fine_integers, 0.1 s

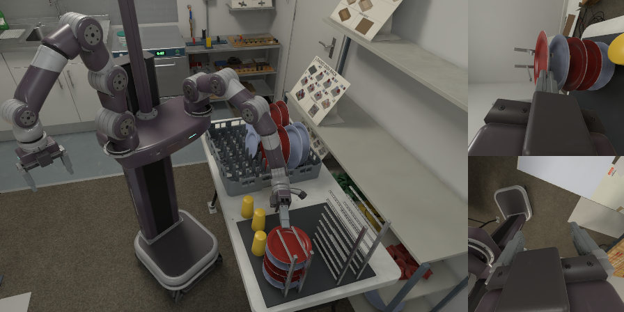R 127 -446 439, 0 -1 -100, 0 -100 1, 94. L 647 76 204, 69 -68 -25, -18 18 -97, 3. Base. Camera 955 -538 1083, -52 56 -65, 72 70 3
12727,-44616,43910,31359,9,-23,9400,64664,7621,20426,-8351,20072,-15468,278,0,0,0

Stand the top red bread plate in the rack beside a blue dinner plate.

12747,-44612,43909,31349,9,-18,9400,64052,8041,20913,-8345,20049,-15466,43,-4,-9,1
